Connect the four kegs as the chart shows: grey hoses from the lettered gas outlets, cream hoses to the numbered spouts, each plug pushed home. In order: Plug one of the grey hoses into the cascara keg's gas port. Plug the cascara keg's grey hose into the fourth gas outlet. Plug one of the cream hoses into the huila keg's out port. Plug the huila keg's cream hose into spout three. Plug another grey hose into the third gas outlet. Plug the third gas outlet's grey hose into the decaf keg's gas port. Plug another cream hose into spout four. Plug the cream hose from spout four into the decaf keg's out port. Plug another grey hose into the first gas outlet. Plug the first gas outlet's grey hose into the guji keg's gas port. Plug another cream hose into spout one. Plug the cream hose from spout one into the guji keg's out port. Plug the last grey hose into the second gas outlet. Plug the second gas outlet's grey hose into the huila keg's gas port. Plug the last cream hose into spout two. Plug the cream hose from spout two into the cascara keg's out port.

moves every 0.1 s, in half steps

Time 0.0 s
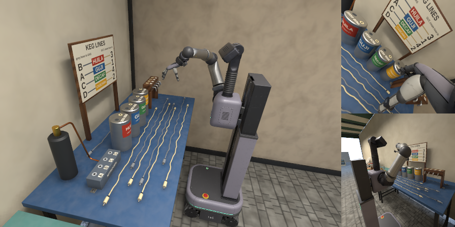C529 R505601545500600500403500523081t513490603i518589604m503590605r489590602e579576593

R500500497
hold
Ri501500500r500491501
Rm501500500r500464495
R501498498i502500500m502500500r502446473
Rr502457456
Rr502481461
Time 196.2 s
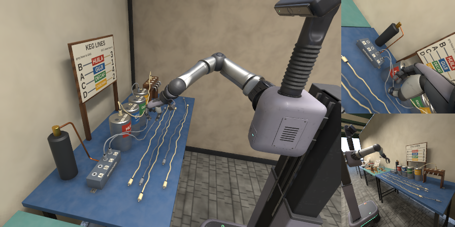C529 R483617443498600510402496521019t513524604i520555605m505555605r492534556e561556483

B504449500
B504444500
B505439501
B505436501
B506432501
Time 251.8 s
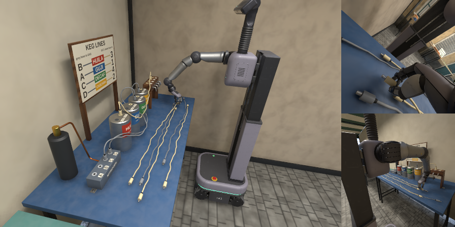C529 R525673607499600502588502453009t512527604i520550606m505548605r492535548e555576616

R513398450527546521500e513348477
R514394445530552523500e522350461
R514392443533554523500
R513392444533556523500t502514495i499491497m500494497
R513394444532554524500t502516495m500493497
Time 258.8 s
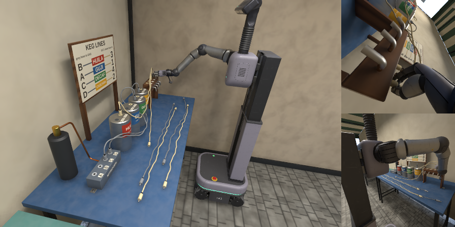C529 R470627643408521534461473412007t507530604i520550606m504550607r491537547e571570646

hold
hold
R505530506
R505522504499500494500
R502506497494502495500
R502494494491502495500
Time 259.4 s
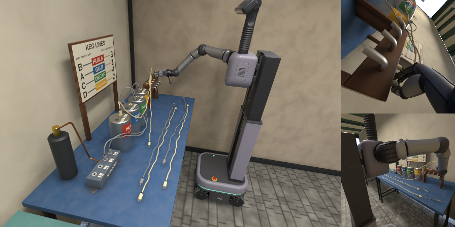C529 R470627643409522534461472413007t507530604i520550606m504550607r491537547e571570646

R503490492491502498500
R502488494493502500500t507516494i498488495m500489494
Rt506507498i499496498m500496497r501498503
Rt505496500i500504499m501505498r501498505
Rt504492501i500508500m501508499r501497506
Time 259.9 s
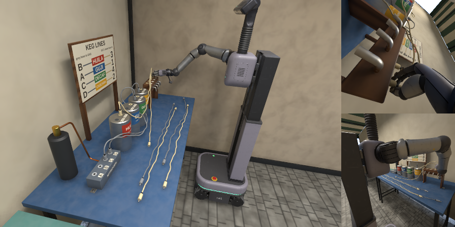C529 R470626643409523534459468414013t510526604i521551605m505552605r492535551e572568647

R504494495t504492500i500508499m501508499r500499506
Rt502494500i499506500m500505500
Rt501498500i499502500
hold
R505498496
R516498492
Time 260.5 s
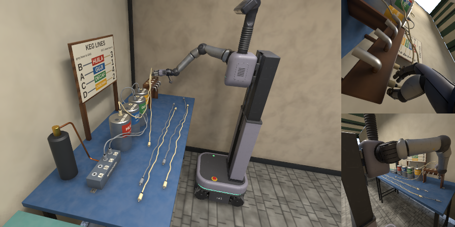C529 R470625643409523534460468414025t513520604i520558605m505558605r492534555e572568647

R530494488
R546486483
R561468479e543462536
R574446473e558448542
R575432472e568442542
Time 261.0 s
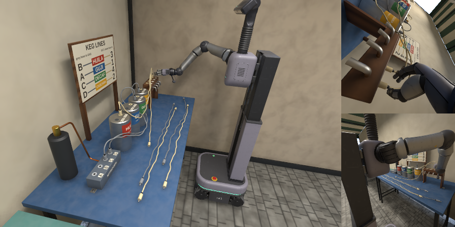C529 R478622640409524535459468414025t513520605i520558605m505558605r492534555e578563652

R568432474
R551446479
R531466486
hold
hold
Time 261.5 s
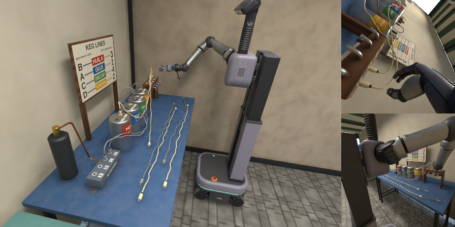C529 R488613636409523534459468414025t513520605i520558605m505558605r492534555e587555656

hold
hold
R502498484494504495500t499503500i500497500m500497500
R504498465487510487500t500505499i500498500m500499500
R508496433472518474500t500503500i500498500m500498500
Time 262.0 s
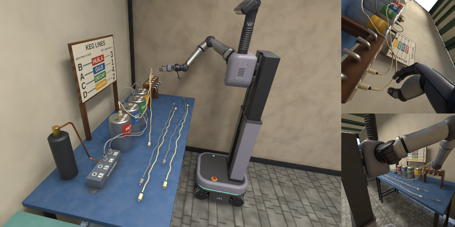C529 R488613634411528536456466417020t513524604i520556605m505556605r492534555e587554656

R513496407461526462500t500506499i500497500m500498500r500500499
R518498385451532452500t500499500i500499500m500499500r499500500
R520500372445536447500t500499500r500500501
R521502367443538443500i500501500r500500501
R522502366441538442500e458434407
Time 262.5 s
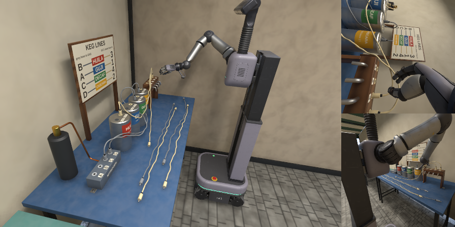C529 R490614612433565536429459442019t513524604i520555605m505555605r491534556e580544645

R521502367439538441500e463438404
R523502369439540441500e468446400
R521504367439540441500e472452395
R521504367441540442500e476460396
R519504371441538445500
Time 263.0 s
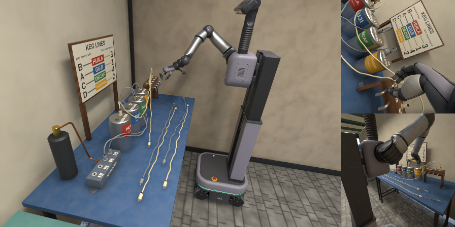C529 R495616587471594516406475478019t513524604i520555605m505555605r491534556e573533626

R518502378445536447500
R514502400453530456500
R511502423464522468500
R508502453477514480500
hold
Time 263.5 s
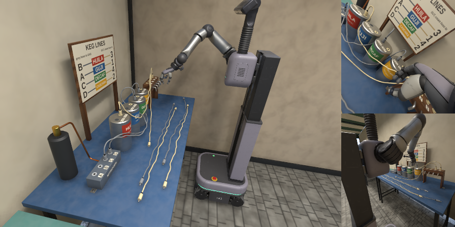C529 R497617570495600493400495499019t513524604i520555605m505555605r491534556e570531614

hold
hold
hold
hold
B500502500
B500509500
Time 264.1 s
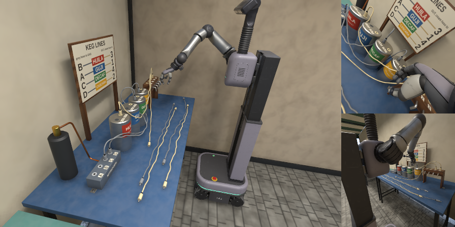C529 R497617569496600491400496499019t513524604i520555605m505555605r491534556e569532614

B500520500
B500531500
B500541500
B500550499
B500557499
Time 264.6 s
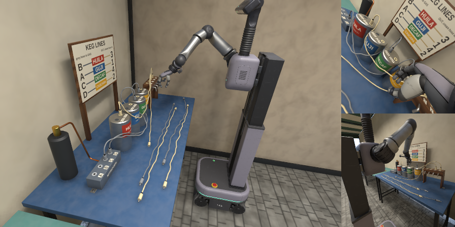C529 R493617550496600491400496500019t513524604i520555605m505555605r491534556e566532597

R501498498 B500563499
B500567500
B500570500
B500571500
B501570499
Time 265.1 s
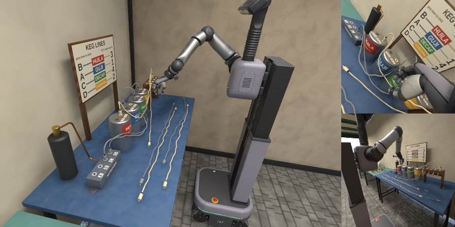C529 R486617515496600492400496500019t513524604i520555605m505555605r491534556e559532563

B501567499
B500563500
B500558500
B500551500
B500543499
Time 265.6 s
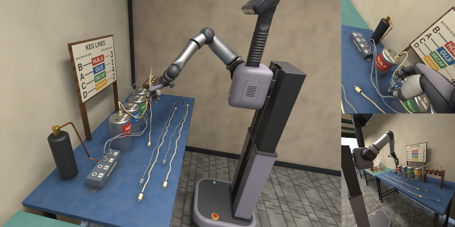C529 R480617485496600492400496500019t513524604i520555605m505555605r491534556e553532532

B500533500
B500522500
B500511500
hold
hold
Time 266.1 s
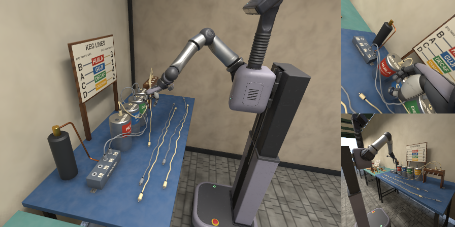C529 R478617477496600492400496500019t513524604i520555605m505555605r491534556e550532522

hold
hold
hold
hold
hold
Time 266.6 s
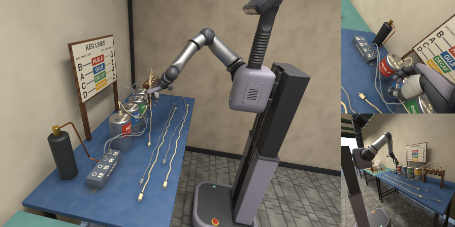C529 R478617478496600492400496500019t513524604i520555605m505555605r491534556e551532522

R503502500
R504514498
R510534497
R515568497
R524602495500502500500
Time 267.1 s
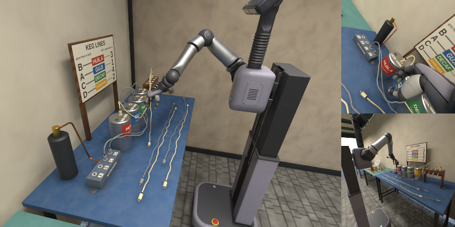C529 R480623478496600492400496500019t513524604i520555605m505555605r491534556e549533522

R526630495
R526646495e446600511
R515650497e446616511
R500646500e452622506
R476636505e460618492
